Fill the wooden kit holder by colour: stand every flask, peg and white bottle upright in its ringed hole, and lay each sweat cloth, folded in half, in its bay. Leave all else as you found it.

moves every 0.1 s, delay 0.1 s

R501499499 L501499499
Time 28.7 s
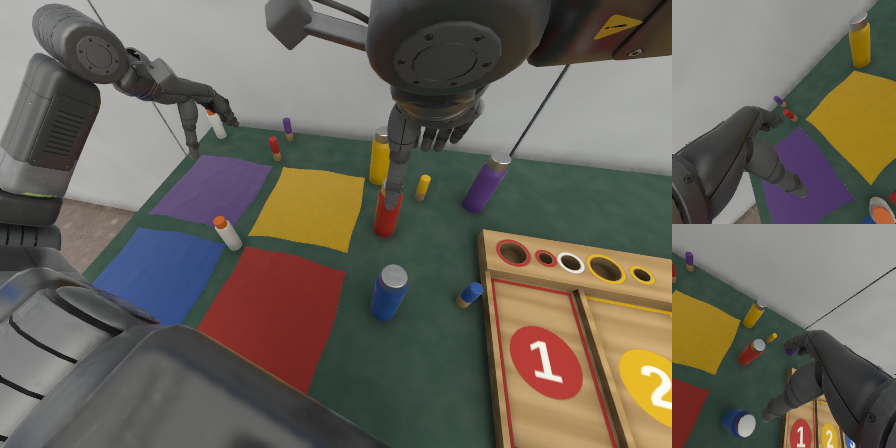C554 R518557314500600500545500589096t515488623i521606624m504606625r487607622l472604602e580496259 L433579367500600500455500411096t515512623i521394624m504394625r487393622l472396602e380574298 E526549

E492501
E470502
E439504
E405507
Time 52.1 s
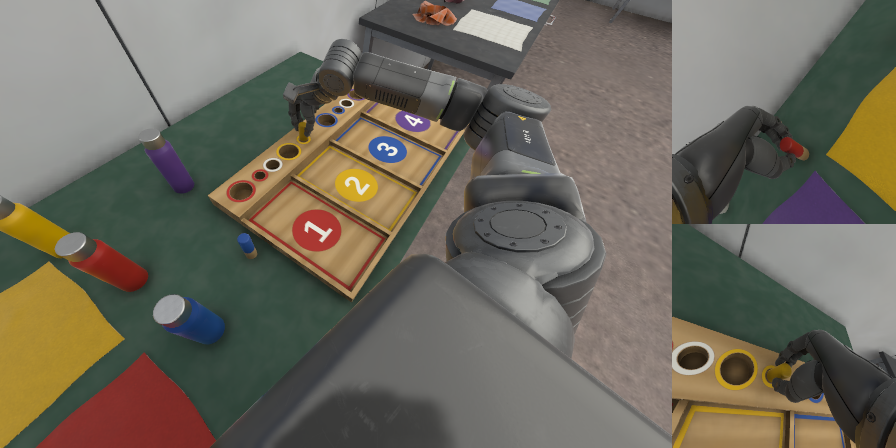C558 R484613395497600500437498578016t515530624i524562626m506561625r490543556l478542551e573566344 L313615253500600500556500417013t516469624i524437626m506445624r490457556l478458551e381583182 E457554

Rt500499500m500501500
Rt500498500i499502500m500502500
Rt500498500i499502500m500502500 Lt502489497i499511496
Rt500495500i500506500m500507500r500499501l500499501
Rt500490500i500511500m500511500r500499502l500500503
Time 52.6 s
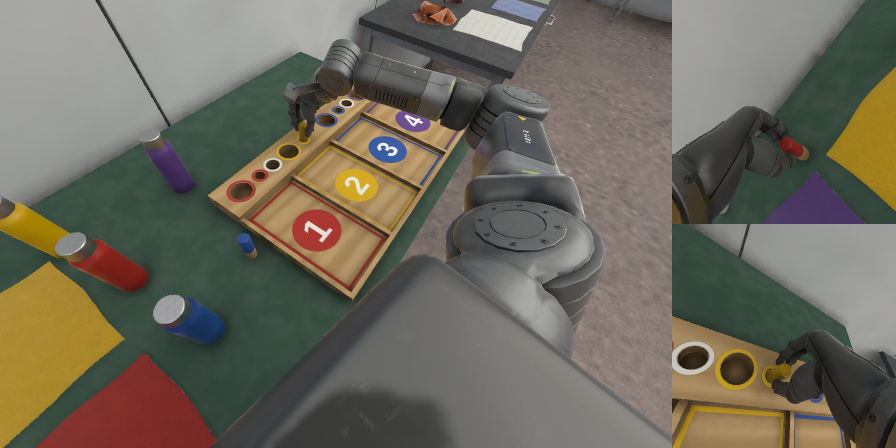C558 R484613395497600500437498578022t515527624i523564626m506564625r490543556l478542551e574566344 L313615253500600499556500417013t516469624i523437626m506445624r490457556l478458551e381583182 E457554

Rt500493500i500509500r500498506l501498505
Rr500499504l501499503
Ri500501500r501497504l501498505
Rr501498503
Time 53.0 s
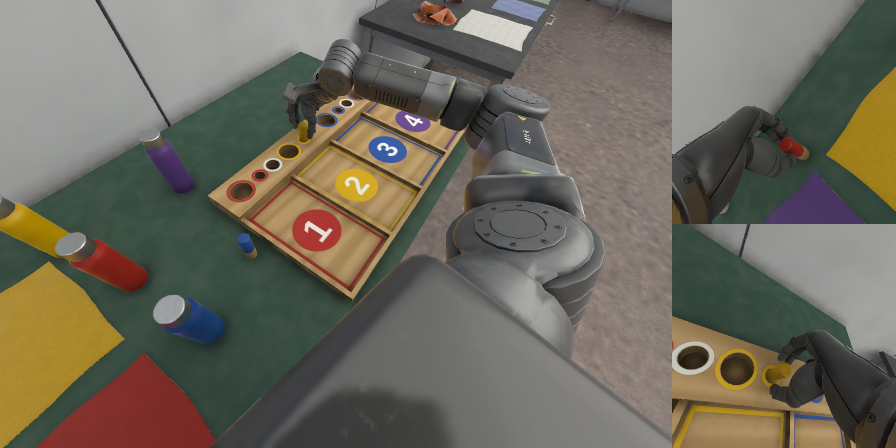C558 R484613395497600500437498578040t515520624i523574626m507574625r490541561l478540555e574566344 L313615253500600499556500417013t515469624i524437625m506445624r490457556l478458551e381583182 E457554

Rr500499503l501499504
Rl500500502
Rr500500502l500500501
Rr500501502
hold
Rt500498500i500502500m500502500
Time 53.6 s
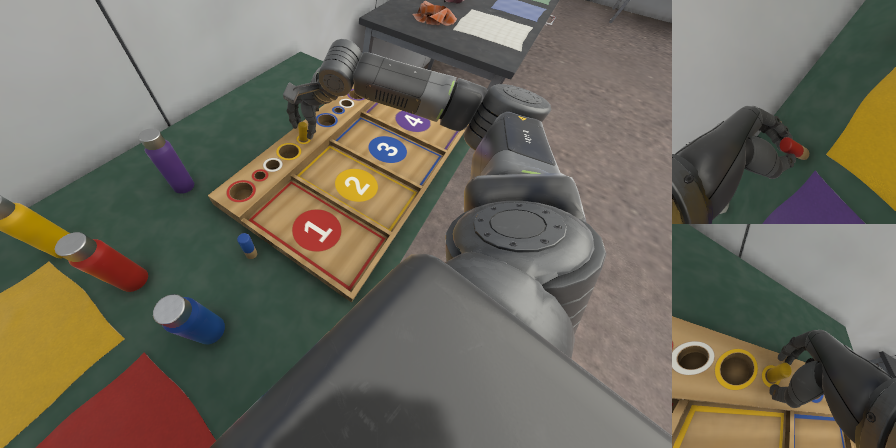C558 R484613395497600500437498578040t515519624i523574626m507574625r490540566l479539560e574566344 L313615253500600499556500417013t515469624i524437625m506445624r490457556l478458551e381583182 E457554

R501494499t500495500i500505500m500505500
R501488499e501493501
R501478500
R501469499
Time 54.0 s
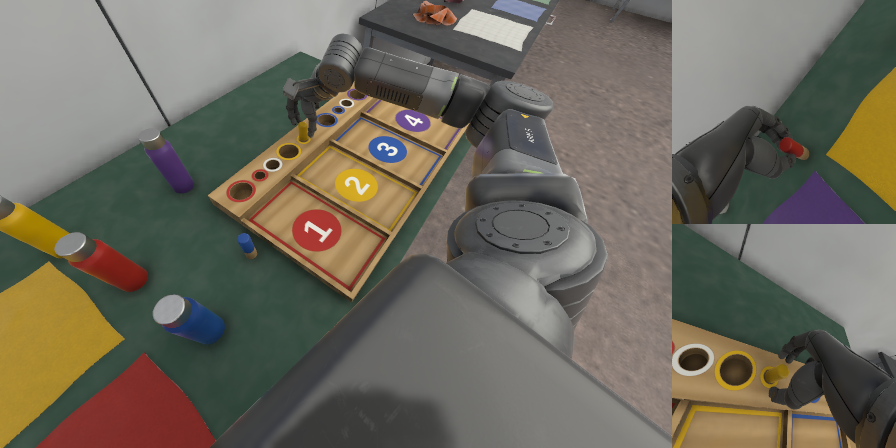C558 R485609395497600500437498578049t515515624i523578626m507579625r490540566l479539560e574565344 L313615253500600499556500417013t515469624i524437625m506445624r490457556l478458551e381583182 E457554

R499461496
R498459490500499500500
R494469477500494500500
R491481466500488499500
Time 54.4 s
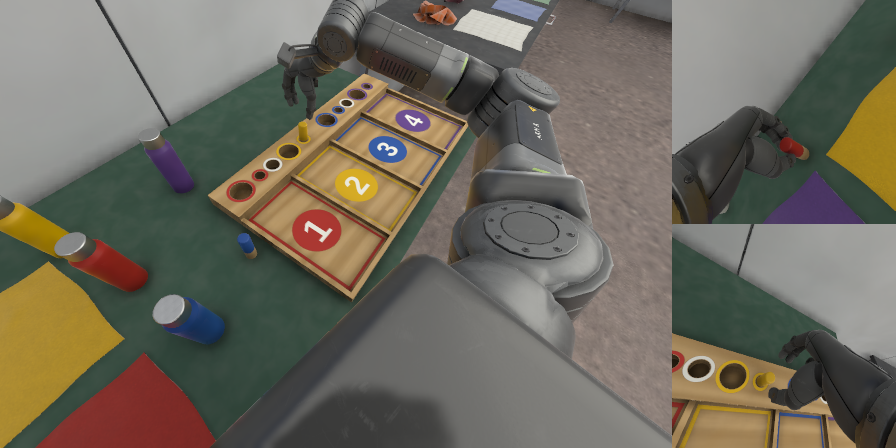C558 R484594392497600501436497577050t515515624i523579626m507579625r490540566l479539560e573561344 L313615253500600499556500417013t515469624i524437625m506445624r490457556l478458551e381583182 E457554

R490491459500485499500
R489496457500485500500
R489499456500485500500
R489498456500485499500
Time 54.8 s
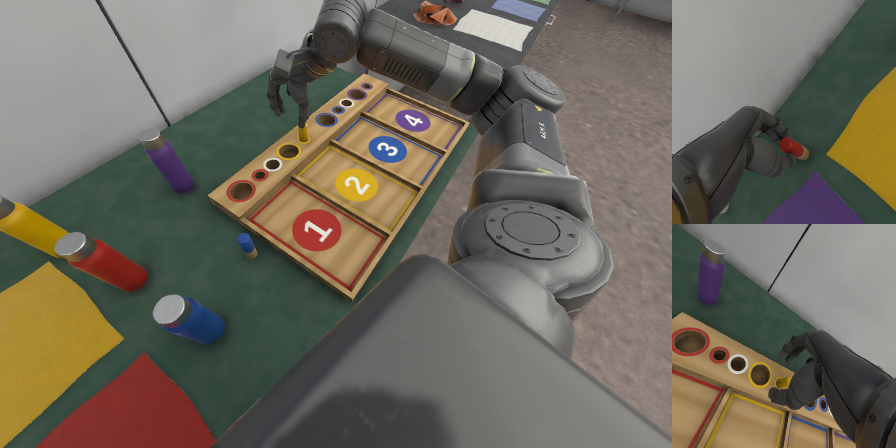C558 R479591375498600501422498562050t515515624i523579626m507579625r490540566l479539560e575560344 L313615253500600499556500417013t515469624i524437625m506445624r490457556l478458551e381583182 E457554

R489498456499485499500
R488498456499485500500e496499502
R489498456500485500500
R489498455500485500500
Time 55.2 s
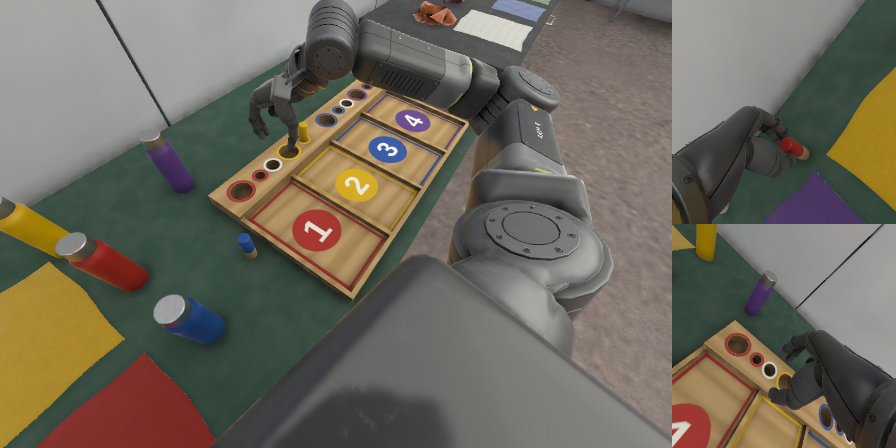C558 R473591357498600500410498543050t515515624i523579626m507579625r490540566l479539560e573560345 L313615254500600500556500417013t515469624i524437625m506445624r490457556l478458551e381583183 E457554

R489499456499485499500
R489498456499485500500 Li498511497m500499501
R489498456500485500500
R489498456500485500500
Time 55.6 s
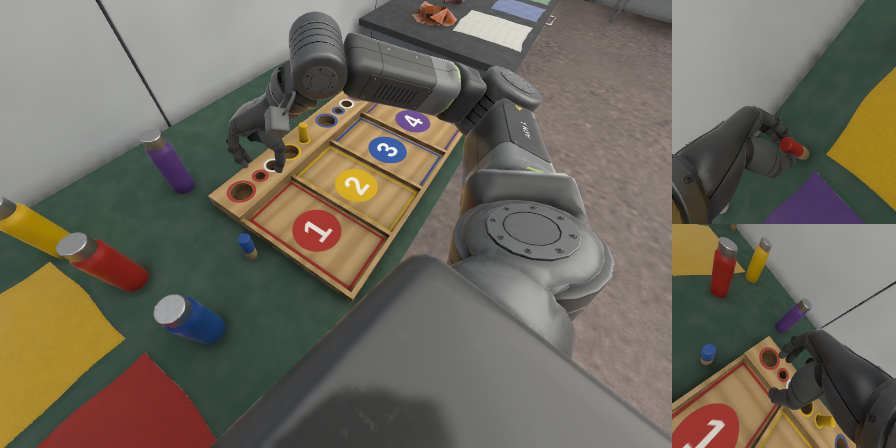C558 R468590338499600500403499523050t515515624i523579626m507579625r490540566l479539560e568562347 L313615254500600500556500417013t515469624i524437626m506444624r490457556l478458551e381583183 E457554

R489499456500485499500
R489501457500485500500e474503507 Lt502490497m500501499
R490509460500487500500
R492519465499489500500
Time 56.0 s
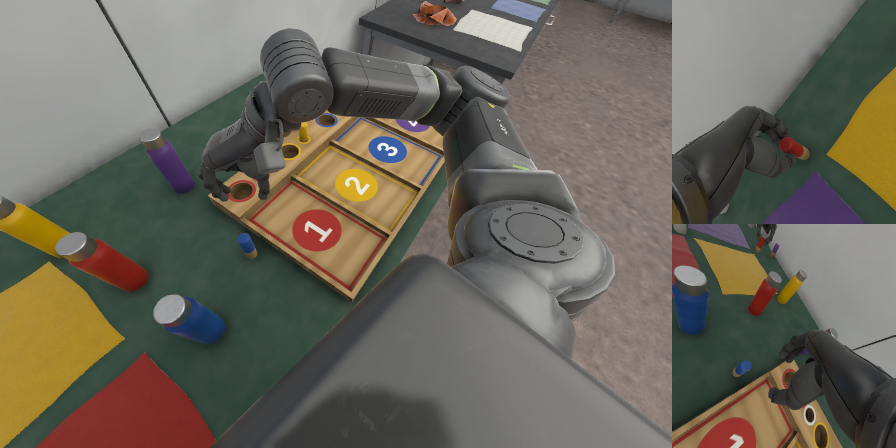C558 R463591320500600501400500501050t515515624i523579626m507579625r490540566l479539560e558563350 L313615254500600500556500417013t515469624i524437626m506444624r490457556l478458551e381583183 E457554

R495526477499493500500
R498529488
R501523495500500500500
R502514498
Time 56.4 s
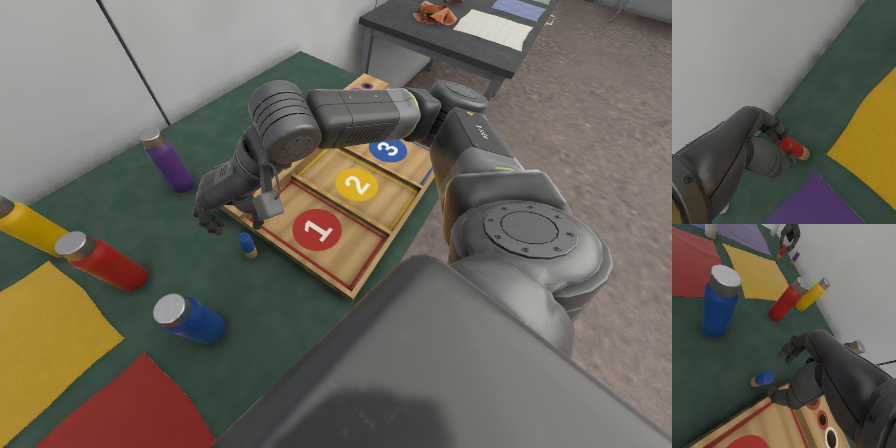C558 R461602311500600500400500493050t515515624i523579626m507579625r490540566l479539560e553569350 L313615253500600500556500417014t515469624i523437626m506445624r490457556l478458551e381583183 E457554

R501506500
hold
hold
hold
R501502500t500507500i500495500m500495500
